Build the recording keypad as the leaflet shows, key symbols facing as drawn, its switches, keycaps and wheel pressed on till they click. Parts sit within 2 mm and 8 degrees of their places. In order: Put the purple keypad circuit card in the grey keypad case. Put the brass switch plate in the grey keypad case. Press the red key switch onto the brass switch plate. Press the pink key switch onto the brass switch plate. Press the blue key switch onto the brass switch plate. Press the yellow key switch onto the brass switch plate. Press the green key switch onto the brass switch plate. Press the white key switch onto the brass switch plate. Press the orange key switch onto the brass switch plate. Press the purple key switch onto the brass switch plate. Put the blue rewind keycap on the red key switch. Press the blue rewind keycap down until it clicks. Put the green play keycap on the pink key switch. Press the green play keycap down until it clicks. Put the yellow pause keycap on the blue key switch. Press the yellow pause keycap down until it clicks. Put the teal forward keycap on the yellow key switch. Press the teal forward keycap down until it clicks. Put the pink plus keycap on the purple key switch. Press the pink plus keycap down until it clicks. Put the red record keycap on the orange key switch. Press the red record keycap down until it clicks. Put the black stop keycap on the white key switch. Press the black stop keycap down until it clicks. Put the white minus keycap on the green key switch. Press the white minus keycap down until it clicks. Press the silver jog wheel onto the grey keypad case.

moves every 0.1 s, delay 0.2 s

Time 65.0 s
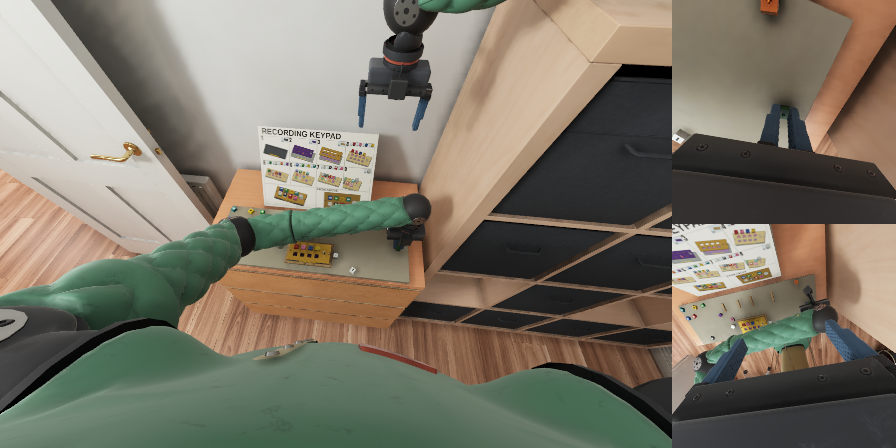C557 R532590374500600500599500490110e633481320 L556695351500600500600500495004e432648333

L499493500
L498486499
L491479498
L480478498
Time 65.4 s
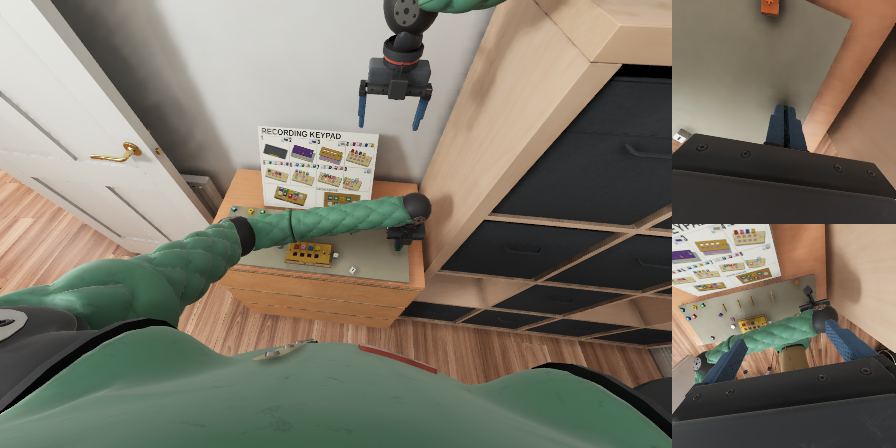C557 R532590373500600500599500490110e633481320 L556692351500600500600500495004e432648334

L463479498500501500500e467491503
L449481496e453490501
L441486495500501500500e445490496
L440491495500502500500e445491492
